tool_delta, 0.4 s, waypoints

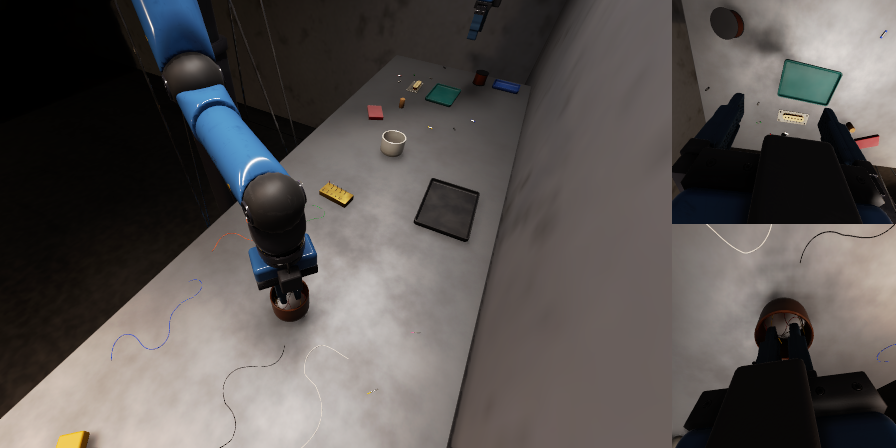R -64 496 272, 1 100 0, -93 0 -37, 15. L 496 338 1202, 0 100 0, -47 0 -88, 94. Base. Camera 1399, 3 75 66, 100 -4 0

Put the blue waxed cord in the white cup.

R500499442500500500500 L500500500 B500500500
